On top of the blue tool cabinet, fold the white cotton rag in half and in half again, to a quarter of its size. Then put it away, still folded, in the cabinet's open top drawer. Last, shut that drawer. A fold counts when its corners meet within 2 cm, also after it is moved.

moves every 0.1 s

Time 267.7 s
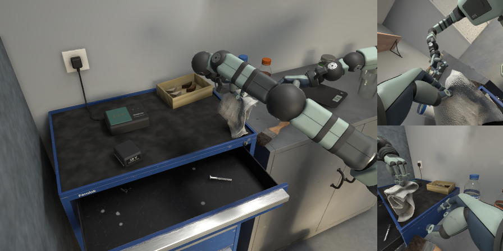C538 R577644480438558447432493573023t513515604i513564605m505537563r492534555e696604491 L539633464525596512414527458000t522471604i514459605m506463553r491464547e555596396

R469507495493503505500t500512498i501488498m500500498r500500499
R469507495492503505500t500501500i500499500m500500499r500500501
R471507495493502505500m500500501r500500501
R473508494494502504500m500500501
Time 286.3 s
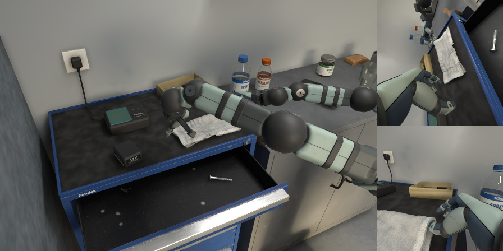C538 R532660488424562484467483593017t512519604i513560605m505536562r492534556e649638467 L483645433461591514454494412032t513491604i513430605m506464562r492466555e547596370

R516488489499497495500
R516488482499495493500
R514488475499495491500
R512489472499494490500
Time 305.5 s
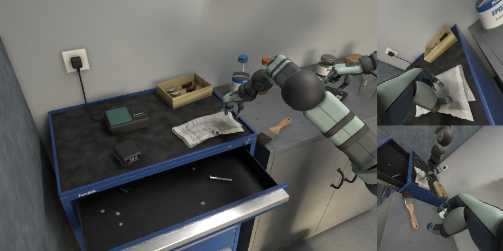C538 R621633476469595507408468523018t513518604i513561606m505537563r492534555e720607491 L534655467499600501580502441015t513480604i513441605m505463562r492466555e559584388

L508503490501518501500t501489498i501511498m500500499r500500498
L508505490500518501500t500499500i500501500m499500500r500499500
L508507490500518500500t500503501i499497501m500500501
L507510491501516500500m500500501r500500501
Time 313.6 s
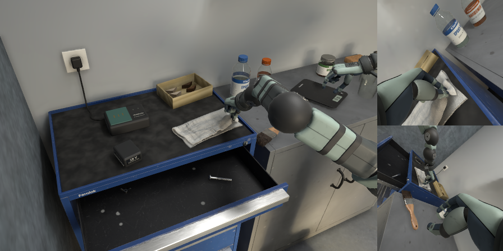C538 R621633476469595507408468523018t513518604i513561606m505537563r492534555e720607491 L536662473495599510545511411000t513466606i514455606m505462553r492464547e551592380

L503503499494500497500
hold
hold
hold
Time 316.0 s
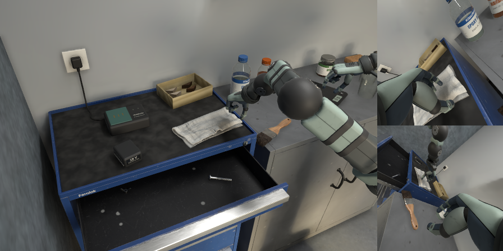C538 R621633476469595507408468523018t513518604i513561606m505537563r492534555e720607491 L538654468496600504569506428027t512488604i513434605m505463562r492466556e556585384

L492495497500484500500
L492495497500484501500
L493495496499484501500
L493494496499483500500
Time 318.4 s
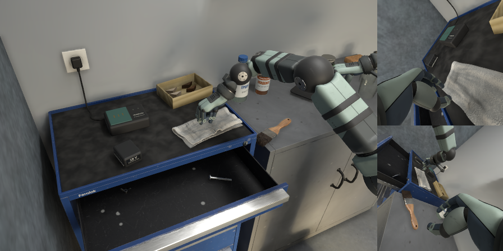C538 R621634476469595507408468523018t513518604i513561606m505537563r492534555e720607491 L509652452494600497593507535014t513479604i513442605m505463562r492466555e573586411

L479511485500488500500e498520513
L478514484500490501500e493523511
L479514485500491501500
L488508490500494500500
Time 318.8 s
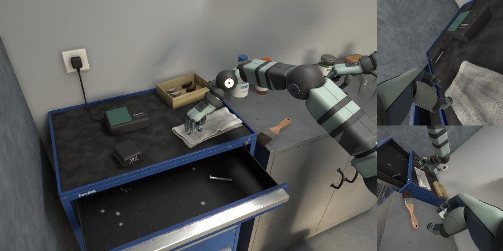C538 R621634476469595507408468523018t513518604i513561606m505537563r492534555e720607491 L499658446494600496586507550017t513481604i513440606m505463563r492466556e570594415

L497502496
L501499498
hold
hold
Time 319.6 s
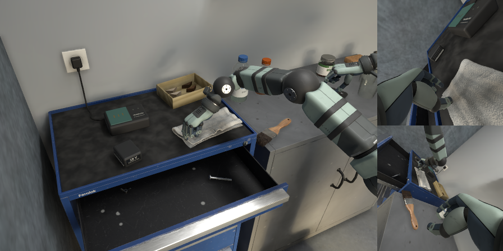C538 R621634476469595507408468523018t513518604i513561606m505537563r492534555e720607491 L498663445491599494585511551017t513481604i513440606m505463563r492466556e570597416

L501513499
L502508499
hold
hold
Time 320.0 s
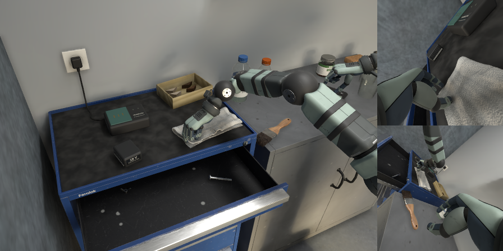C538 R621633476469595507408468523018t513518604i513561606m505537563r492534555e720607491 L498666445489599494585512551016t513480604i513440606m505463563r492466556e569598417

Lt500501501
Lt500500501i500503500
L502501499t500496501i500506500
L503501500t500496500i500506500
L504501501t500495500i500507500
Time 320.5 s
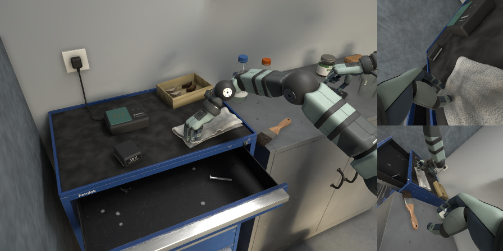C538 R621634476469595507408468523018t513518604i513561606m505537563r492534555e720607491 L499665446490599494585512551009t512476605i513446606m505463563r492466556e570598417

L504501500t500495500i501507500
L504501500t500496500i501507500
L504500500t500496500i501507500
L504500501t500496500i501507499
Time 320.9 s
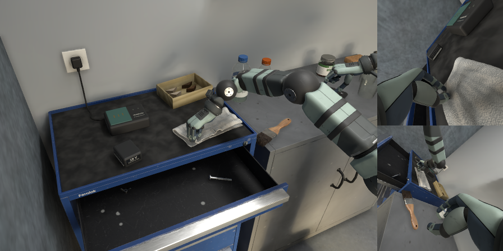C538 R621634476469595507408468523018t513518604i513561606m505537563r492534555e720607491 L500666446489599494585512551001t513471604i513452607m505463563r492466556e570598418

L504500501t500496500i501508498
Lt500495500i501509498
L502500499t500494500i500504499
Lt500493499
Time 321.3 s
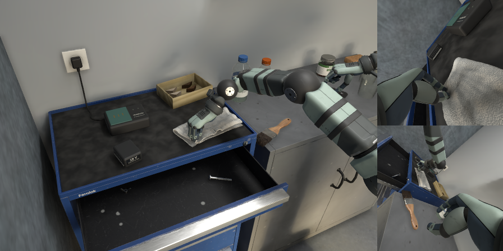C538 R621633476469595507408468523018t513518604i513561606m505537563r492534555e720607491 L501665447489599494585512551000t512469606i513454606m505463563r492466556e571598418

Lt501491497i502510497r500500499
Lt502480491i504523490m500500497r500500498
Lt504470485i507532482r500500497
L500497498t505467483i507533480m500500497
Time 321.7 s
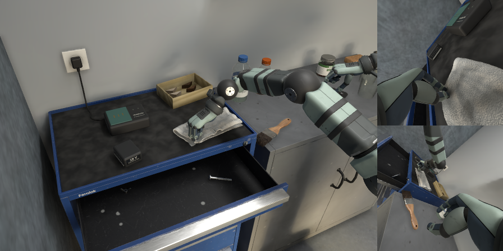C538 R621633476469595507408468523018t513518604i513561606m505537563r492534555e720607491 L501665447490599494585512551000t512468605i514456606m505463560r492466553e571598418

L499493497m500500497r500500498
L498492496t505468483r500500498
L498494495m500500497r500500498
L497496494r500500498
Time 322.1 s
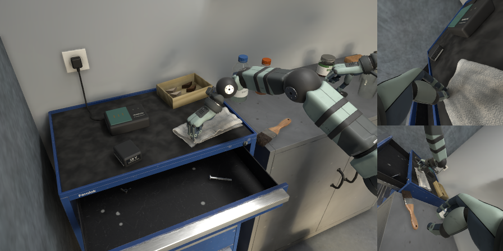C538 R621634476469595507408468523018t513518604i513561606m505537563r492534555e720607491 L500663446490599494585512551000t512468605i514456606m505463557r492466551e571596417

L496498494m500500497r500500498
L497499495r500500498
Lm500500498r500499498
Lm500499498r500499498
hold
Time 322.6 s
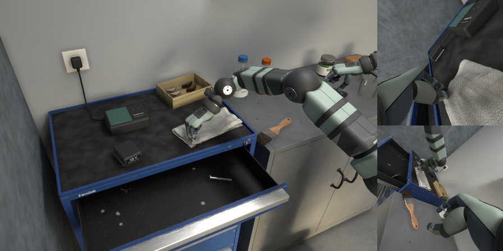C538 R621633476469595507408468523018t513518604i513561606m505537563r492534555e720607491 L498663445490599494585512551000t512468605i514456606m505463553r492465548e570596416

Lr500499499
L500500498t503478490i504522489m500500502r500500501
L499500498t501499498i500500498m500500505r500501504
L498500497t500514500i499485500m500501508r500502507
L498500497t501517499i499481499r500501507
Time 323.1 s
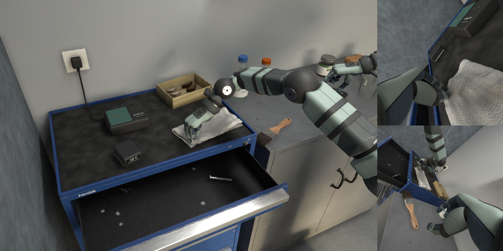C538 R621634476469595507408468523018t513518604i513561606m505537563r492534555e720607491 L498663444490599494585512551001t512471604i514453605m505463558r492466551e569596416

L498500496t501516500i499482500m500501504r500500504
L498500496t500507500i499492500m500500502
L498499497t500501500i500499500
L498499497i500501500
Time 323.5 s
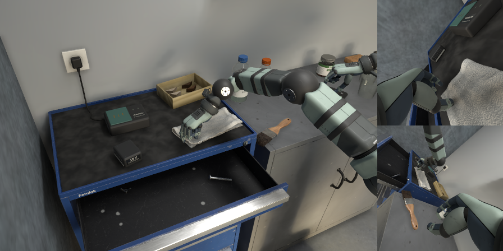C538 R621634476469595507408468523018t513518604i513561606m505537563r492534555e720607491 L497663444490599494585512551023t513485604i513436605m505464562r492466555e569597416

L498500497
L498499497
L499491497
L502483499501499499500
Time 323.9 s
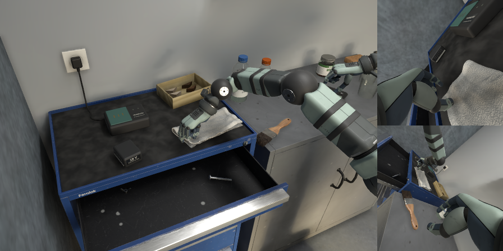C538 R621634476469595507408468523018t513518604i513561606m505537563r492534555e720607491 L495662443490599494585512551021t513484604i513437605m505463562r492466555e569597415

L507481504502499498500
L513483510502499498500
L521486517501499498500
L527490522501499498500e520504520
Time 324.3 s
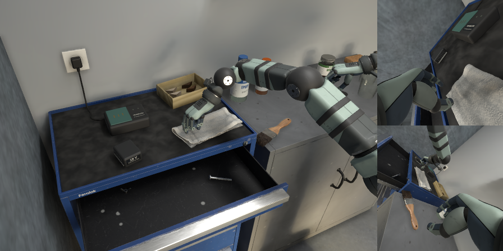C538 R621633476469595507408468523018t513518604i513561606m505537563r492534555e720607491 L500655447493600496584508553021t513484604i513437605m505463562r492466555e573595418

L530492526501499497500e526504521
L531493526501498497500
L530496524502498498500
L528499523
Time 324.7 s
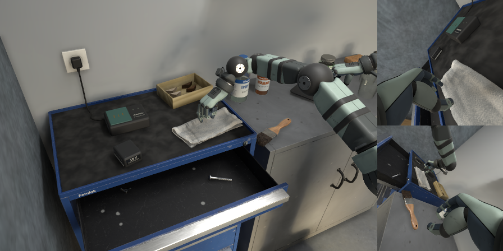C538 R621634476469595507408468523018t513518604i513561606m505537563r492534555e720607491 L513652459496600498583504555021t513484604i513437605m505463562r492466555e583597426

L526503521501500498500
L525505520
L524506519501499499500
L523506519501499499500
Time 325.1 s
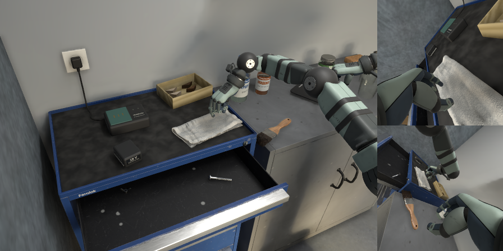C538 R621634476469595507408468523018t513518604i513561606m505537563r492534555e720607491 L524654469498600499583502555021t513484604i513437605m505463562r492466555e590603432

L523505519501499499500
L522505517501499499500
L514503509
L505501501
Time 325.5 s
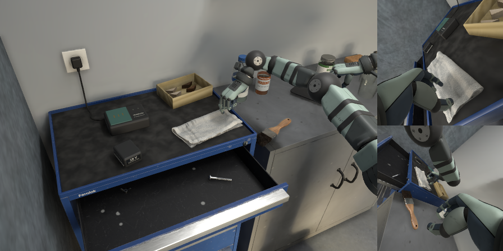C538 R622634476469595507408468523018t513518604i513561606m505537563r492534555e720607491 L532656477500600500583500556021t513484604i513437605m505463562r492466555e595609435

hold
hold
hold
hold
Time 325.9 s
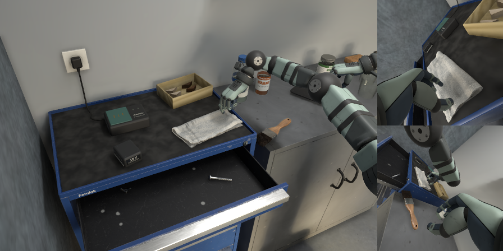C538 R621634476469595507408468523018t513518604i513561606m505537563r492534555e720607491 L532656477500600500583500556021t513484604i513437605m505463562r492466555e595609435

L499499496
hold
hold
L500500497
hold
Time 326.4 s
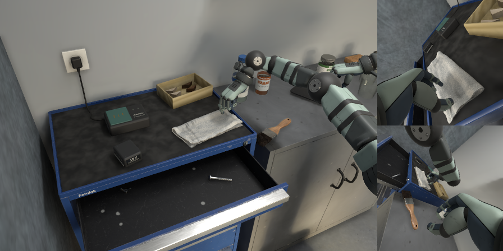C538 R621634476469595507408468523018t513518604i513561606m505537563r492534555e720607491 L532656477500600500583500556021t513484604i513437605m505463562r492466555e595609435

L500501498
L501507498
L501515498
L501518498
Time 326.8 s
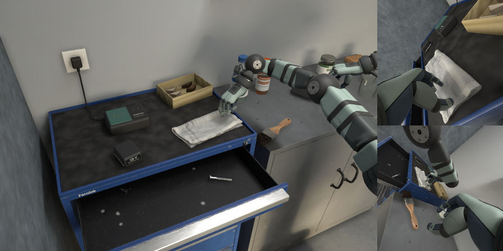C538 R622634476469595507408468523018t513518604i513561606m505537563r492534555e720607491 L532661477500600500583500556021t513484604i513437605m505463562r492466555e595610435

L501516498
L500514498
L500512498
L501507497
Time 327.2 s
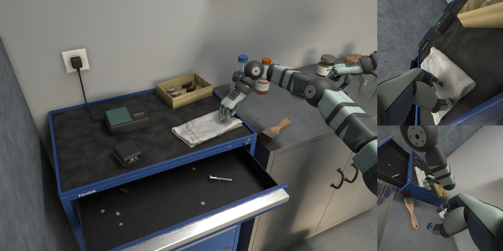C538 R621634476469595507408468523018t513518604i513561606m505537563r492534555e720607491 L532666477500600500583500556021t513484604i513437605m505463562r492466555e594613436

L501503497
hold
hold
L499503497i500501500
L498504496t500496500i500504500
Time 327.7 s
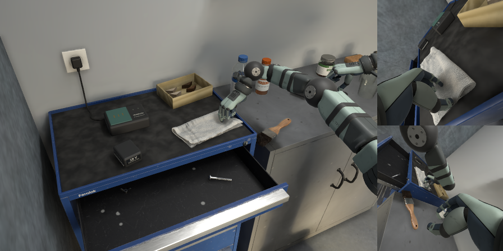C538 R622633476469595507408468523018t513518604i513561606m505537563r492534555e720607491 L532666477499600500582500557021t513484604i513438605m505463562r492466555e593613436

L498503496i500504500
L497503496i500504500
L497503495t500496500i500504500
L497503495t500496500i500504500
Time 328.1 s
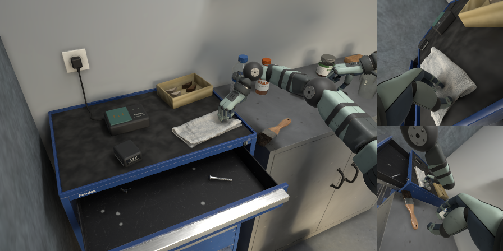C538 R622633476469595507408468523018t513518604i513561606m505537563r492534555e720607491 L531666476499600500583500557015t513481604i513443605m505463562r492466555e593613435

L498503496i500504500
L498503496t500496500i500503500
L497503495t500496500i500504500
L497503495t500496500
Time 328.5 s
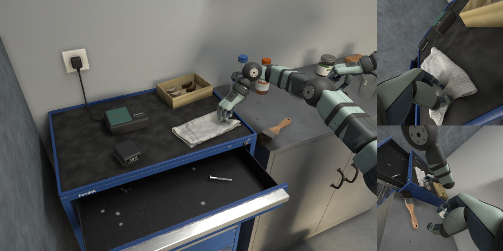C538 R622633476469595507408468523018t513518604i513561606m505537563r492534555e720607491 L530666475499600500582500557009t513477604i513448605m505463562r492466555e592613435

L497503496t500496500i500503501
L498503496t500495500i500503501
L498503496t500495500i500504500
Lt500494500i500505500
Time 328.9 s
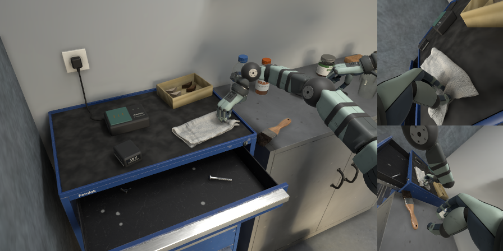C538 R622633476469595507408468523018t513518604i513561606m505537563r492534555e720607491 L529666475499600500582500557005t512475605i513452606m505463562r492466555e591612435

L500504497t501493500i501505500
Lt501497499i501506499
Li501507498
L500503497t501488497i501509497
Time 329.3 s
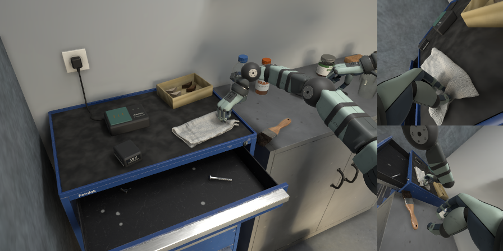C538 R622633476469595507408468523018t513518604i513561606m505537563r492534555e720607491 L529666475499600501582500557004t512475605i514455606m505463562r492466555e591612435

L499494496502501495500t502475492i503519491m500500498r500500498
L497484495505501491500t504466485i506528484m500500497e489489493
L493478493507500489500t504465483i506531481r500500497
L491477491508500488500t504466483m500500497
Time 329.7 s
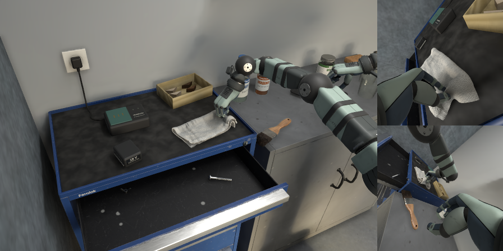C538 R621634476469595507408468523018t513518604i513561606m505537563r492534555e720607491 L527660473512599508582485556000t512472605i514456606m505463559r492466553e587607432

L488481488509500488500r500500498
L486485486509500488500m500500497r500500498
L482489484508500488500r500500498
L479492483506500490500m500500497r500500498
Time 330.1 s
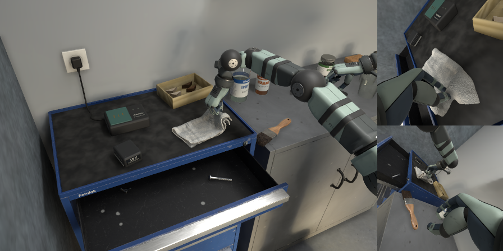C538 R621633476469595507408468523018t513518604i513561606m505537563r492534555e720607491 L520654468529593520577464553000t513472605i514457605m505463556r492466550e578601425

L477496481504500494500r500500498
L478499482m500500498r500499498
L479501482m500499498r500499498
L481503483499500502500
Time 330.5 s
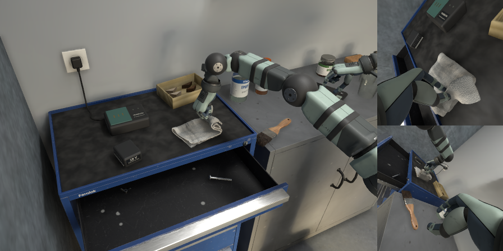C538 R621633476469595507408468523018t513518604i513561606m505537563r492534555e720607491 L510653461533592522576461552000t513473605i514457605m505463553r492465548e571602420

L488502489r500499499
hold
hold
hold
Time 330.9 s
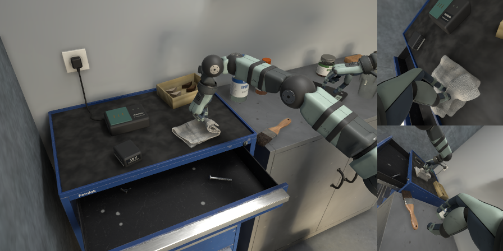C538 R621634476469595507408468523018t513518604i513561606m505537563r492534555e720607491 L508654460531593521576462552000t513472605i514457605m505462553r492464547e570603419

hold
hold
L503500499
hold
hold
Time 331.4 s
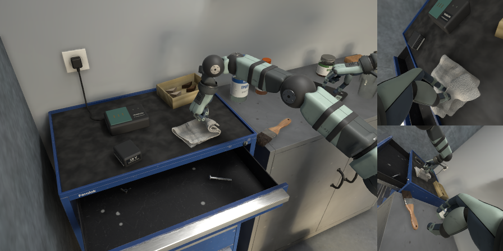C538 R621633476469595507408468523018t513518604i513561606m505537563r492534555e720607491 L508654460531593521576462552000t513472605i514457605m505462553r492464547e570602420

hold
hold
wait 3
L493502493496499506500
L486505488492497512500
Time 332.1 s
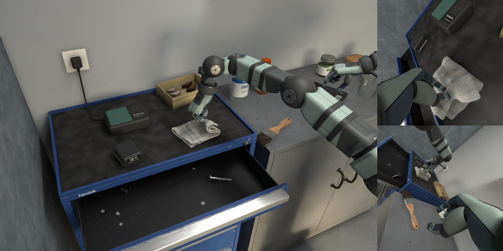C538 R621633476469595507408468523018t513518604i513561606m505537563r492534555e720607491 L506655458525595518578469555000t512472605i514457605m505462553r492464547e570603420

L484507486491497513500
L486508487493498510500
L487509488495498507500
L490510490497499504500
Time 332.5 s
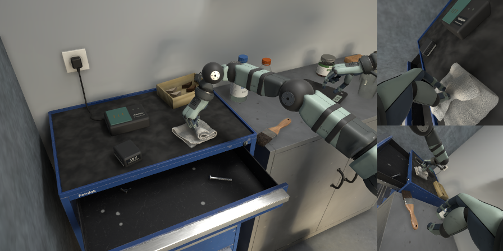C538 R621634476469595507408468523018t513518604i513561606m505537563r492534555e720607491 L500658454513599509579484559000t512472605i514457606m505462553r492464547e570607422

L495506493
L499502496500500501500
hold
L502499499
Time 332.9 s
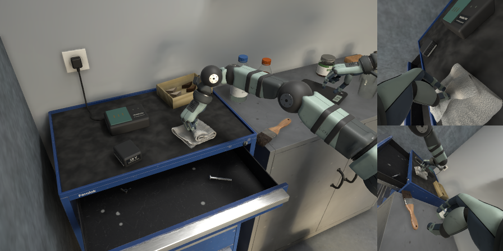C538 R621633476469595507408468523018t513518604i513561606m505537563r492534555e720607491 L498660452511599508579486560000t512472605i514456606m505462553r492464547e570608421

hold
hold
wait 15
L502498498t503476489i504521489m500501502r500500501
L502497498t501497498i500497499m500501506r500501504
